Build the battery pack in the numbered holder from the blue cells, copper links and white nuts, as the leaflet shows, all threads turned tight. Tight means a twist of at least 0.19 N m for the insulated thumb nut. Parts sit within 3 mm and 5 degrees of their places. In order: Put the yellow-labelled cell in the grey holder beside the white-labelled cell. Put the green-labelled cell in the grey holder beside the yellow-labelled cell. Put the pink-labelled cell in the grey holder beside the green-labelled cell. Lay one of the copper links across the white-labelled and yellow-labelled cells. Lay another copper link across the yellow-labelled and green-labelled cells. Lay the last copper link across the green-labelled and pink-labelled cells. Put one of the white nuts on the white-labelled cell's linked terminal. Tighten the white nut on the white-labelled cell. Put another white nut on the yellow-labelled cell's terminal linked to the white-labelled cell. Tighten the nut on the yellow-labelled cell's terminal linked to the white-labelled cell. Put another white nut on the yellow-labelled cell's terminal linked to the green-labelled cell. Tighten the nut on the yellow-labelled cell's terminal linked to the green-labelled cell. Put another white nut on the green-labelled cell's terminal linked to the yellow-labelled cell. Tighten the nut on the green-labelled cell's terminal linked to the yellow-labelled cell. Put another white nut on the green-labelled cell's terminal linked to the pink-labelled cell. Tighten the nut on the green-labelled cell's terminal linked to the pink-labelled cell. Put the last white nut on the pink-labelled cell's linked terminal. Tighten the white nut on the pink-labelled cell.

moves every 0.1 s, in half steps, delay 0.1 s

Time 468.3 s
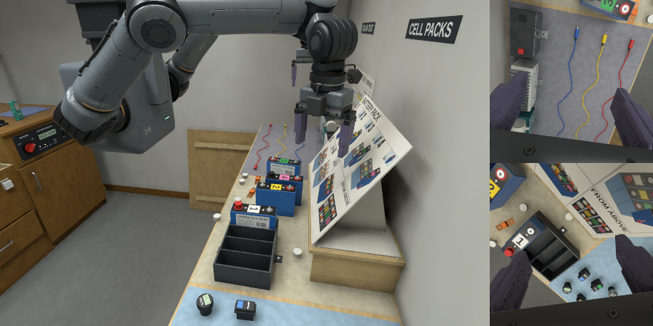C527 R542560386503600505572502431094e463494381 L561550509502600497402502521094e484487507

hold
R500496500 L500496500
R500486500e500486500 L500486500e500486500
R500470500e499468498 L500470500e500468497
R502456499e500458500 L502456499e500458500
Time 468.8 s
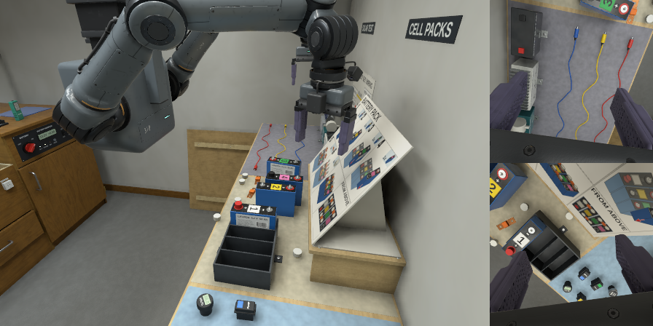C527 R542558386503600505572502431094e463493382 L561548510502600497402502521094e483485508

R500450500e501456507 L500450500e501456507
R500452500e501458507 L500450500e500458510
R500456500e500460503 L500456500e501460504
R500460500e500460500 L500462500e500460500
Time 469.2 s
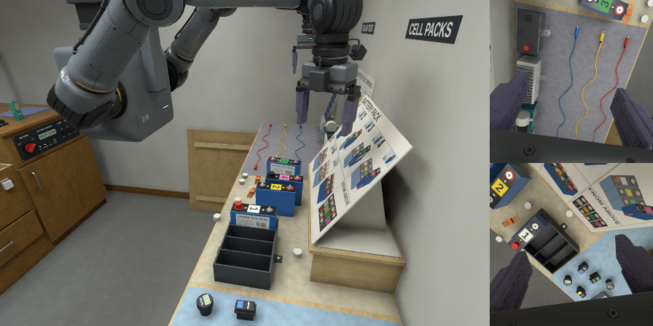C527 R542547386503600505572502431094e463484383 L561537509502600497402503521094e483476509

R500462500e500460500 L500464500e500460497
R500460500e500460500 L500460500e500460500
R500462500e500460497 L500462500e500460497
R501460502e500460500 L500460500e500458500
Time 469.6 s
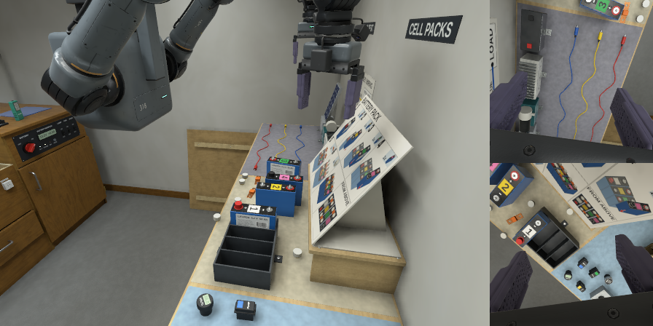C527 R542538386503600505572502431094e463475383 L561528509502600497402503521094e484467509

R500460500e500460500 L500460500e500460500
R500466500e499462496 L501464502e501462494
R500478500e500468490 L500478500e500468487
R500492500
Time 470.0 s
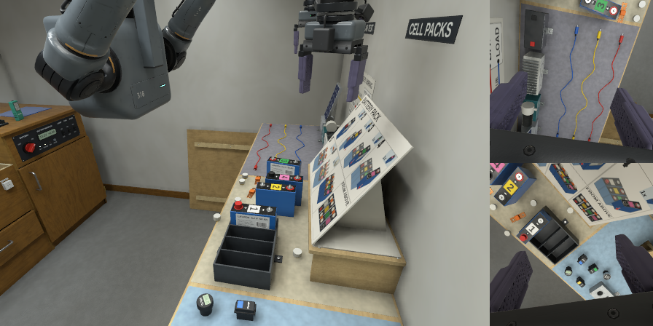C527 R542531386503600505572502431094e463466382 L561520510502600497402503521094e484458508

hold
hold
hold
R500498500
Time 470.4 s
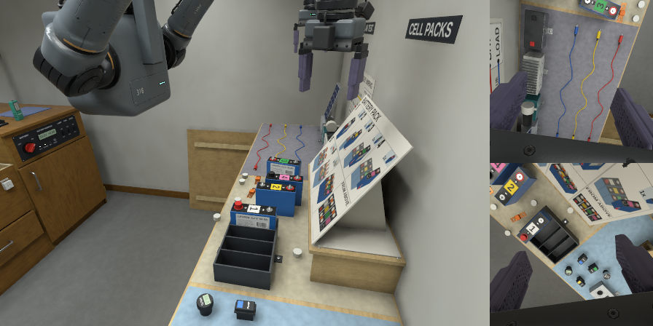C527 R542530386503600505572502431094e463464381 L561520509502600497402502521094e484456507

B500499500
B499493500
B496484500
L499500498 B494472500
B492462500
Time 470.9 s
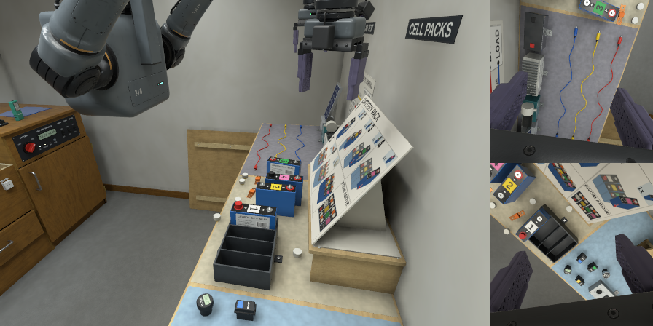C527 R541530383503600505572502431094e462464378 L560520507502600497402503521094e482456504

B490453500
B488446500
B487440500
B486437500
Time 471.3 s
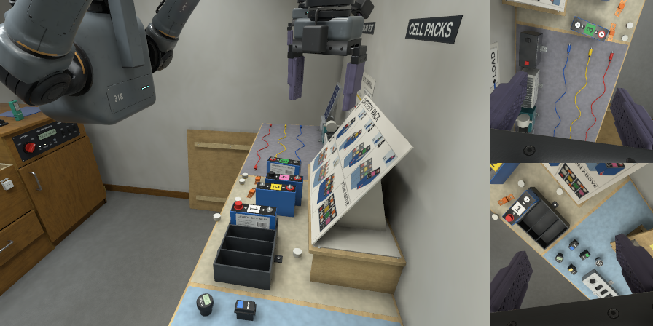C527 R533530364503600505572502431094e454464360 L551520488502600497402502521094e474456486

B486436500
B487437500
B487440500
B488445500
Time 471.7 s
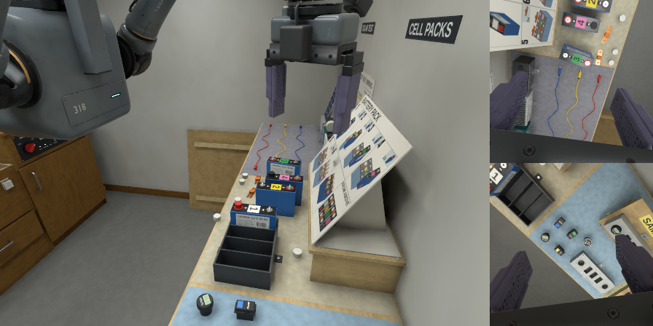C527 R521530338503600505572502431094e442464334 L540520462502600497402502521094e462456460

B490451500
B491459500
B493469500
B495479500
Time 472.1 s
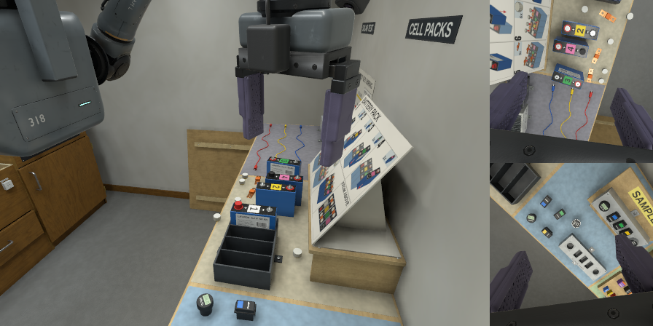C527 R512530317503600505572501431094e433464313 L530520441502600497402503521094e453456439

B498490500
hold
hold
hold
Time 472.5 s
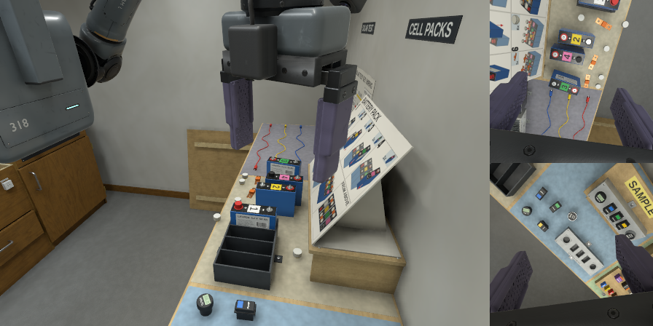C527 R509530312503600506572502431094e430464308 L528520436502600497402502521094e451456434

hold
hold
L501500502
L505498506
L510496512500498497500
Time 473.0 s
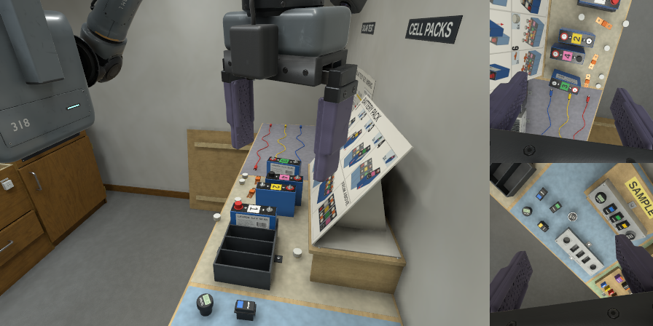C527 R509530312503600505572502431094e431464308 L528520437502600497402502521094e451456434

L515494519499496493500
L520492528501496492500
L526488538501496489500e508506504
L532486546501496489500e511512507
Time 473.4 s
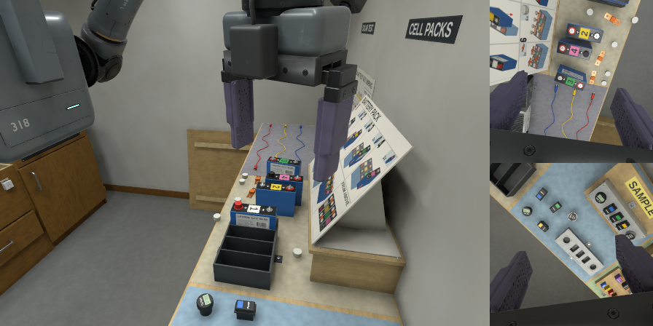C527 R509530312503600505572502431094e431464308 L532518442507600498402507519094e451456435

L535482554502496486500e512508508
L537478562505496483500e512508508
L538474570506496482500e512510508
L540470576508496481500e513512513
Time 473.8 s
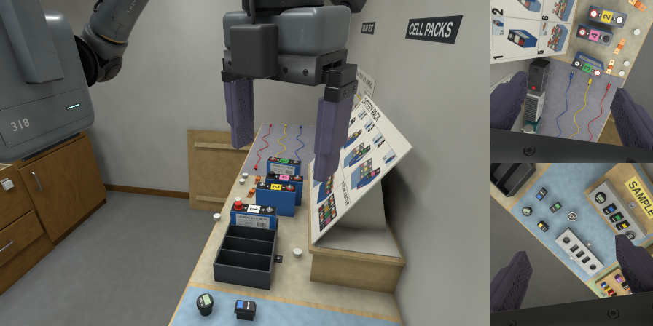C527 R509530312503600505572502431094e431464308 L539514454518598500403518516094e454458437

L539464581511496478500e514510512
L538458585512498477500e514512512
L537454588515500478500e516512513
L536448589521500478500e516514513
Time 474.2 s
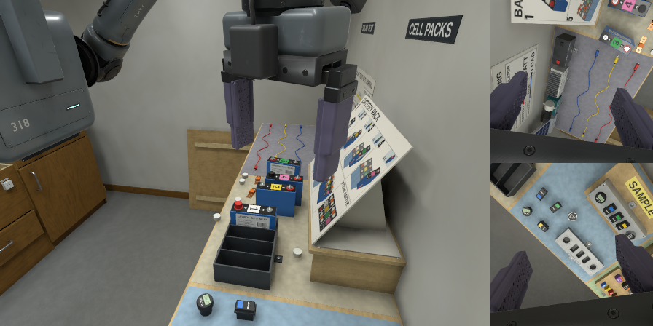C527 R509530312503600505572502431094e431464308 L548506473533594509407532516094e457461440

L532444587524502478500e514516512
L528438586527506479500e516516513
L525434582531508481500e517516512
L523432574533510484500e516516510
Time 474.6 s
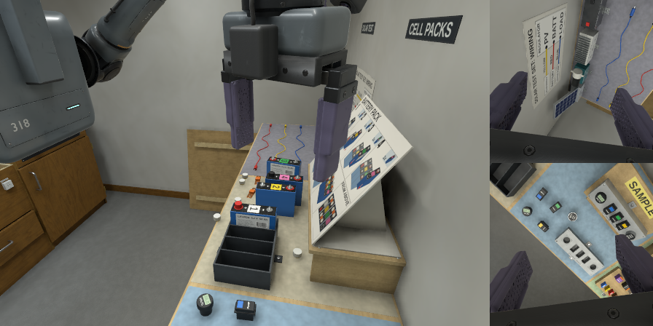C527 R509530312503600505572502431094e431464308 L555491494549583527414542528094e461465445

L521432565536512487500e516518510
L518434555538514490500e516520510
L517438543539516494500e515522509
L517442535542518497500e515520509
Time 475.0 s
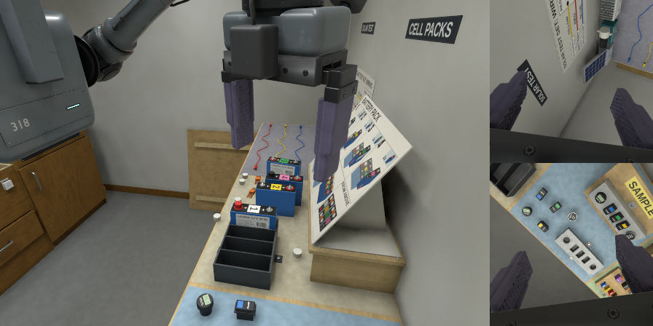C527 R509530312503600505572502431094e431464308 L558478505558571540420539546094e464468447

L519448523544518503500e512522506
L517460515545520508500e518524506
L518468506543520512500e517524505
L520480499541520516500e511524504
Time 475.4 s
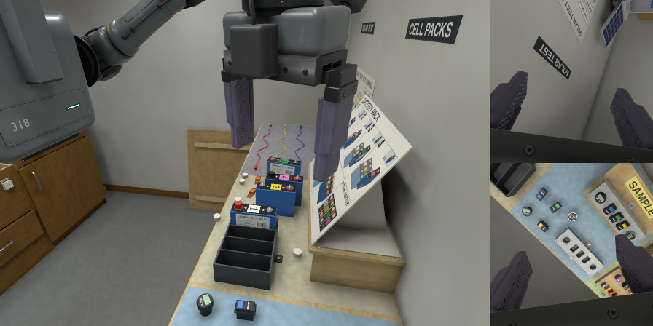C527 R509530312503600505572502431094e431464308 L562468510562558552428517567094e467472450

L522490495541520519500e514524504
L521502491539518523500e511526504
L518512491537516524500e514524502
L518522493534516527500e512526503
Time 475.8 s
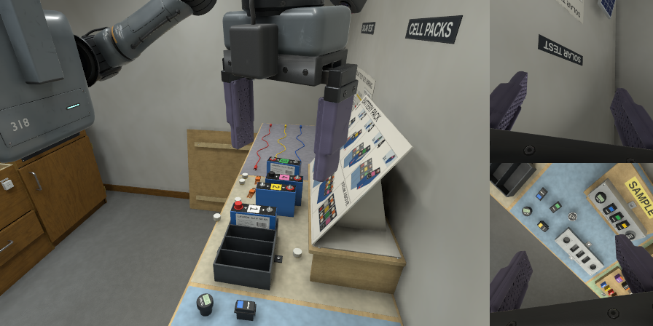C527 R509530312503600505572502431094e431464308 L566467508562551560439484577094e470477451

L517530492532516528500e514526502
L513534494529514530500e511524504
L509540498527510530500e511522504
L507544502524508530500e510522502
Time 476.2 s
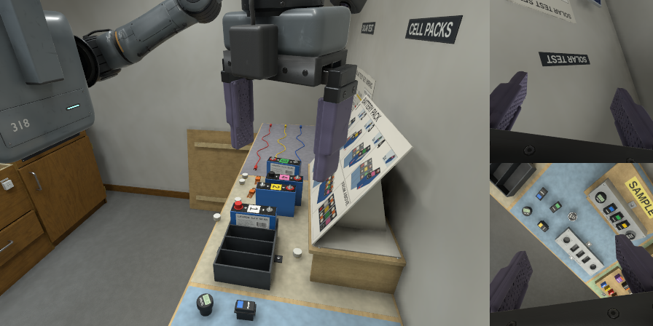C527 R509530312503600505572502431094e431464308 L570474507557550565455453576094e473482452

L505544503522508528500e510522502
L503544507520506528500e507518502
L501540507518506526500e508520501
L498538510514504524500e508520504
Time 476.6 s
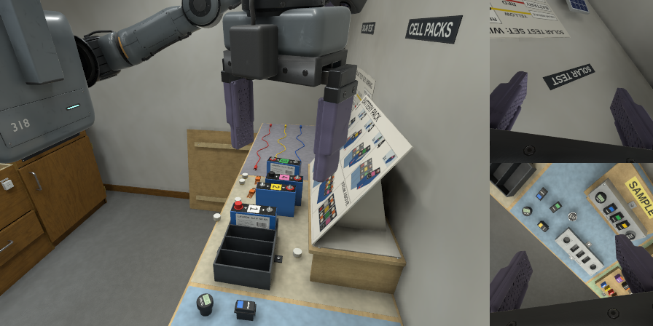C527 R509530312503600505572502431094e431464308 L570483508550551570471433569094e475487452

L496536508512502521500e506516501
L495532509509502518500
L496526508508502517500
L496520508507500512500e503508500
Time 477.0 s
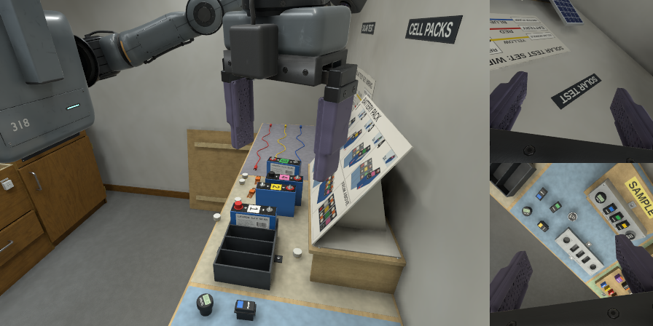C527 R509530312503600505572502431094e431464308 L570491510543552573484424563094e476490452

L497514505505500509500
L497510502502500506500
L498504501501500502500
hold
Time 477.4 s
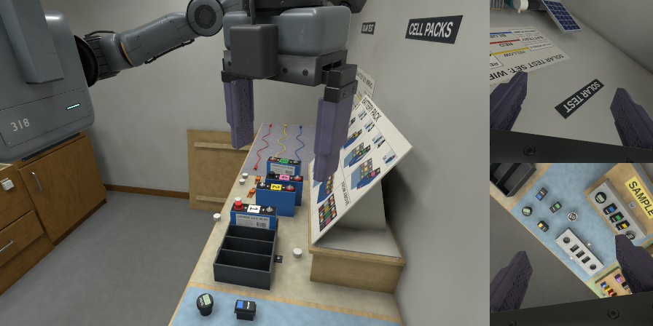C527 R509530312503600505572502431094e431464308 L569494511540552575489421561094e476491453

hold
hold
L503494520513504497500
L505490542526508494500
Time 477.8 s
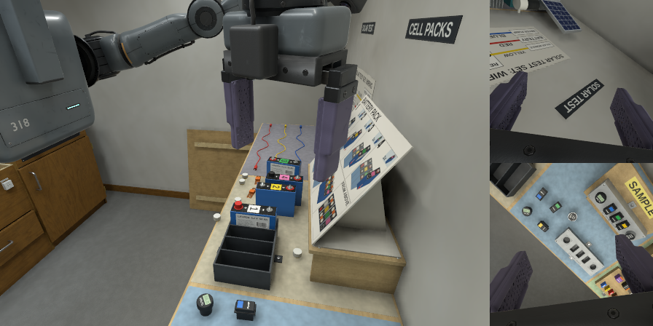C527 R509530312503600505572502431094e431464308 L569494511541551576489421560094e477492453

L500488551535508492500
L496476552544510491500
L493472552551512490500
L488468548558514489500
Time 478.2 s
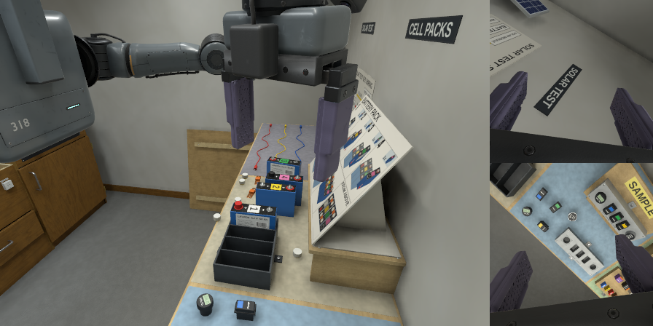C527 R509530312503600505572502431094e431464308 L569489524550521584487406531094e480524465

L480458536572518491500
L475452517582522493500e429628629
L472454494584526497500
L472462471582528501500
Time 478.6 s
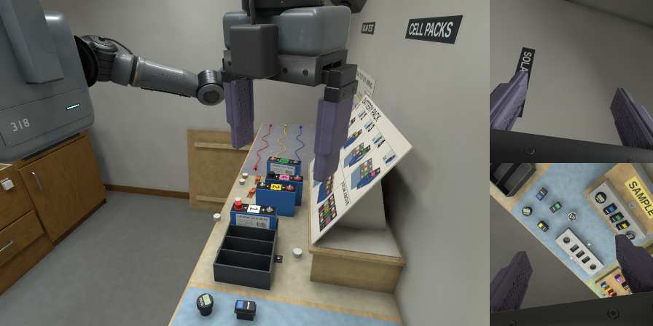C527 R509530312503600506572502431094e431464308 L564481529560479577485402485094e471545483

L472474448583530505500
L473490432583532511500
L476508419579534516500
L478524415573534521500
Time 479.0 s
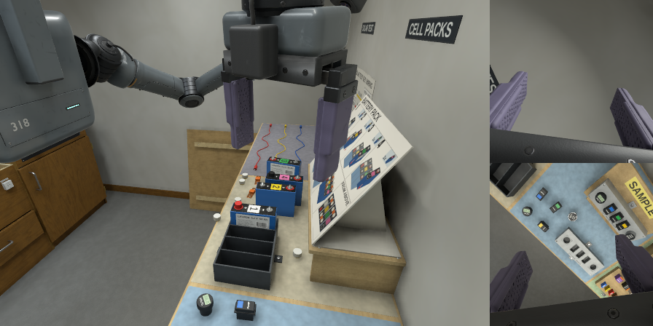C527 R509530312503600506572502431094e431464308 L557477514578446531480431430094e441553517

L478538418566532524500
L479548422560530527500e410410577
L478554428554530526500e431440548
L477560433547528527500e452480523
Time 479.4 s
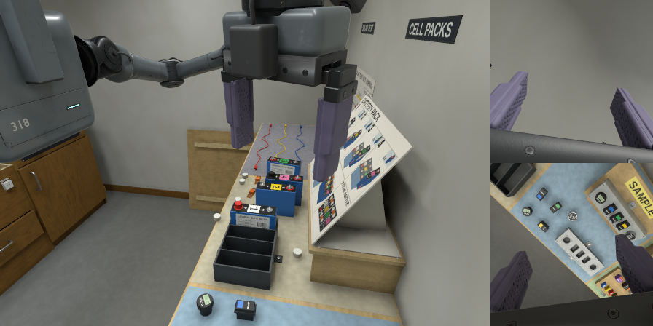C527 R509530312503600506572502431094e431464308 L553485499589455494474460412094e426540531

L474566439545526528500e462498513
L469574443546526532500
L463586445547526537500
L454596449546526538500
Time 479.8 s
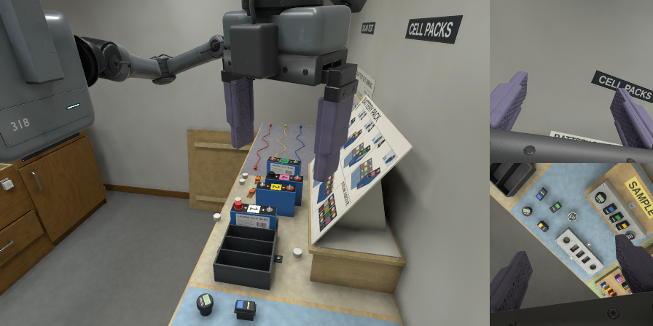C527 R509530312503600505572502431094e431464308 L547501485592484464462484409094e416538535

L449598456545526541500
L446598464542524543500
L442596472541522544500
L438596480539520546500
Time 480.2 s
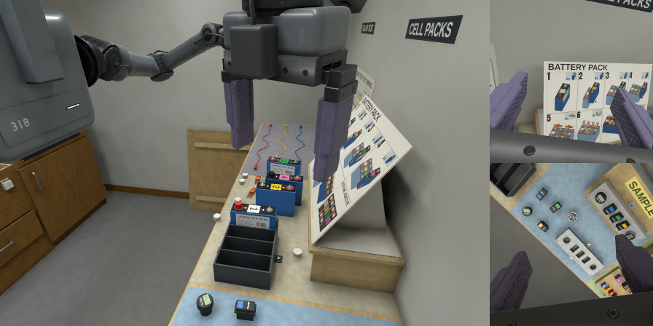C527 R509530312503600506572502431094e431464308 L536522476582525449448499415094e414534536

L433592487538518544500
L425588493536518545500
L426580498533516545500
L443558502526510536500
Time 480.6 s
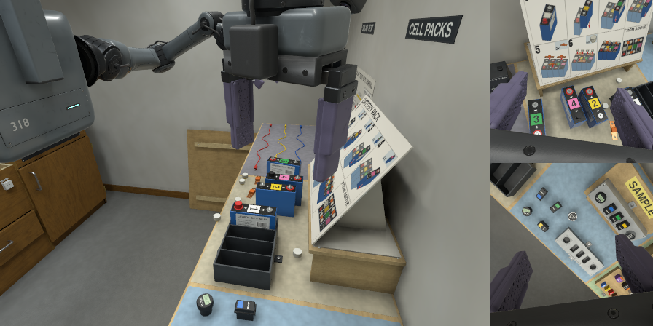C527 R509530312503600505572502431094e431464308 L518544473557567453435501424094e417523537

L461538503517506525500
L481518502
L496504501502500503500
hold
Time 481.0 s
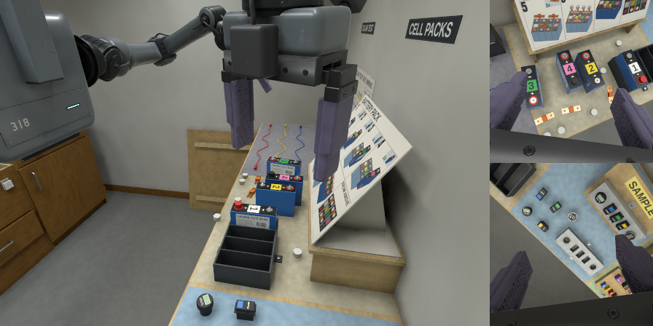C527 R509530312503600505572502431094e431464308 L513549474548576457433500426094e418519537

hold
hold
L500502497
L508514481500494497500
L516528462499484496500
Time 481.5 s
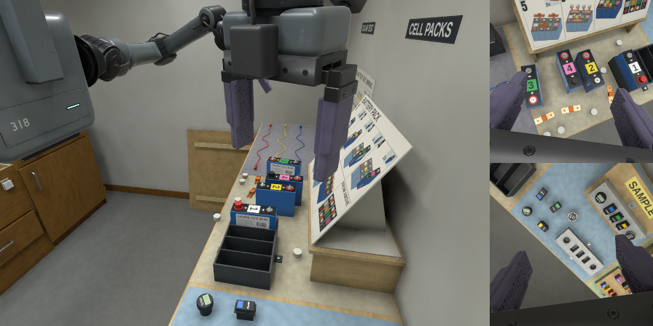C527 R509530312503600505572502431094e431464308 L513549473549576457434500425094e419519537

L522542444498476491500
L525550432497472487500
L525558426494470487500
L527562428493470488500e559438471
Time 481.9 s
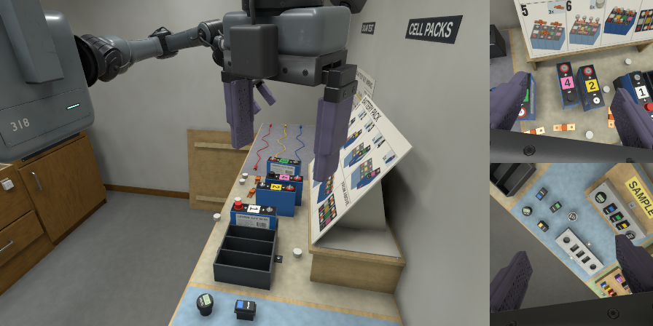C527 R509530312503600505572502431094e431464308 L519559460561572466449503414094e422513535

L524566434493474488500e573442457
L521572437493476488463e583452447
L519576444493480488500e588470437
L517582448493482488500e592474426
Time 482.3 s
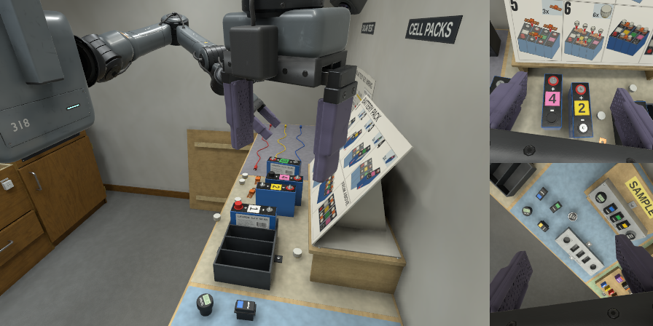C527 R509530312503600505572502431094e431464308 L524574446572565476467503406094e437500527

L515588458494484489500e597476407
L512590464495488491500e592488401
L508592475497492493500e575518417
L505590483496494495500e564526420
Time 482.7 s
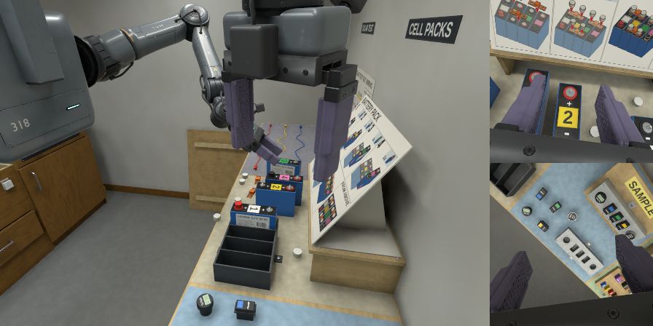C527 R509530312503600505572502431094e431464308 L527594437579559482477501403057e458495508

L501576492e559504401
L502550496e547482396
L503526500e526484433
Le508494475
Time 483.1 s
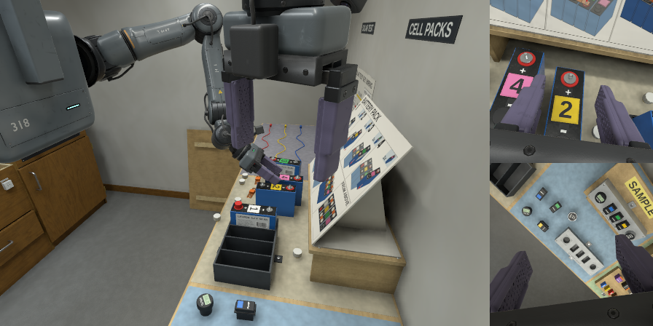C527 R509530312503600505572502431094e431464308 L527608435580557483479500402057e471497488

hold
hold
hold
hold
L491488517e484500538
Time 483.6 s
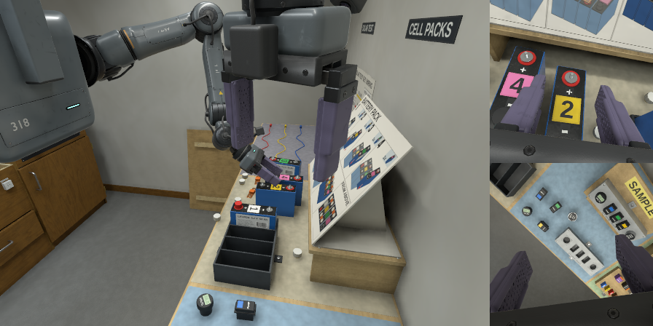C527 R509530312503600505572502431094e431464308 L528608436580557483479500402057e472496484

L483472539e463498581
L476456560501500502500e440486604
L471446567e430468595
L466442573500500503500e421456581
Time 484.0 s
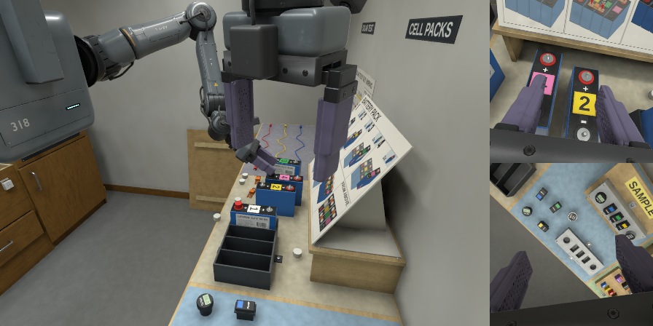C527 R509530312503600506572502431094e431464308 L523601445580558483479500402057e465495499

L468444575501500504500e414452572
L468444575e409452562
L466444573500500503500e409446547
L468444572500500503500e415434525
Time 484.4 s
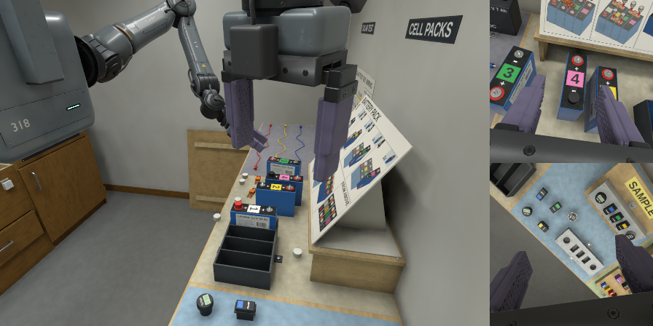C527 R509530312503600506572502431094e431464308 L516588461578560483479500402057e446484515

L470442575502500503500
L469442576
L467440577501498502500e413434493
L469442576501498504500e405448497
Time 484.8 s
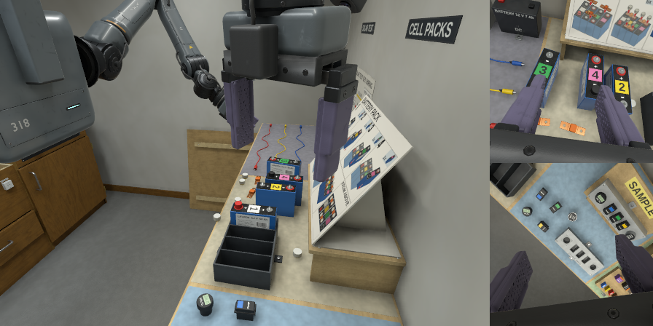C527 R509530312503600506572502431094e431464308 L508576477577562483478500402057e427469517

L469442576e394464505
L468444575e386484512
L469446571501500502500e386498512
L477458554501500504500e409506508
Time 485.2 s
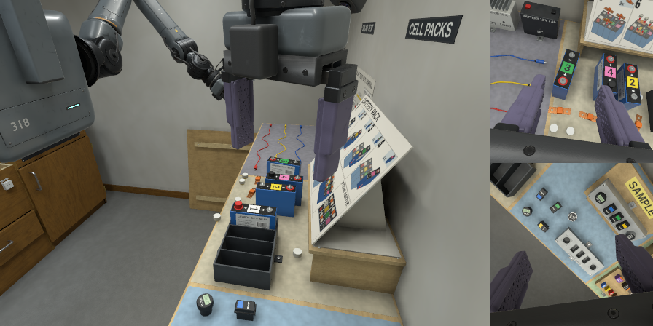C527 R509530312503600506572502431094e431464308 L500562495576563484479500402057e398461518

L484470538e438506506
L492486519e470504504
L498494507
hold
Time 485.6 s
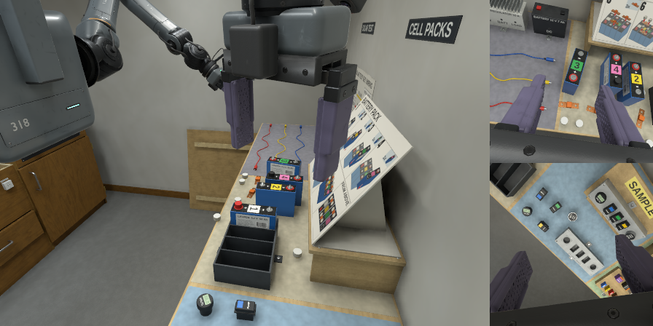C527 R509530312503600505572502431094e431464308 L498558500575565484479500402057e389462519

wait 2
L501502502
L502506503497496500500
L502512506493494498500e494524518
L503516507492490496500e490538529
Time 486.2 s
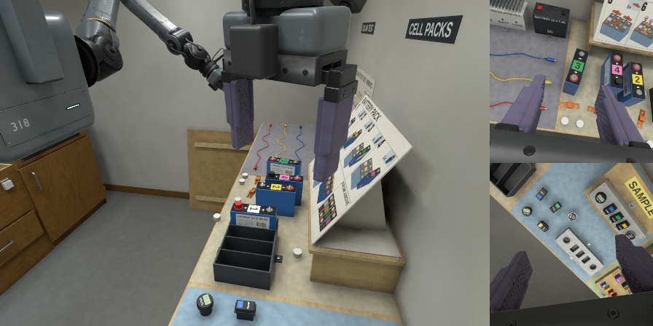C527 R509530312503600505572502431094e431464308 L498558501575564484480499402057e390463519

L505524506490488498500e491546533
L508532504489486499500e494556538
L510540500486484498500e500568541
L512546490484486500500e505576542
